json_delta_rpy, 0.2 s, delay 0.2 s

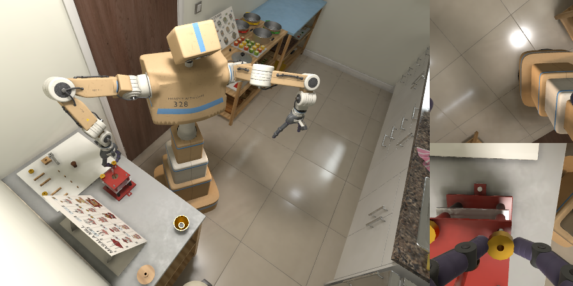R 161 -453 167, 0 1 -100, -57 82 1, 19, tips 0 -19 146, 0 17 146. L 385 414 402, 0 0 -100, 0 -100 0, 126, tips 0 75 146, 0 -74 147. Base. Camera 955 -293 1305, -54 29 -79, 34 93 10

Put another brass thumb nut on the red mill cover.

{"right": {"position": {"x": 0.0, "y": -0.7, "z": -5.3}, "grip": 0.03}}
